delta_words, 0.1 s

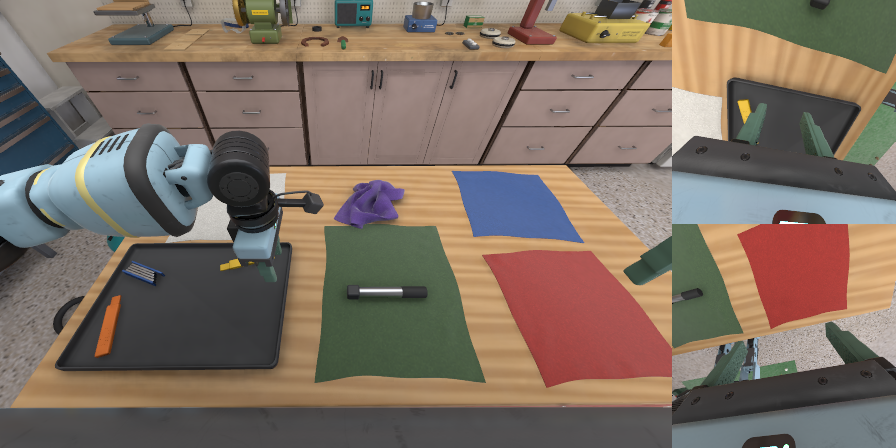R 410 259 154, 1 100 0, 100 -1 0, 110. L -116 402 261, 0 100 0, -1 0 -100, 48. Base. Head 0 49. Camera 1358, 0 75 66, 100 0 0

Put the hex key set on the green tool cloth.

R right 0 tipaway 0 L left 46 down 1 away 4 cw 1 open 3 B500500500
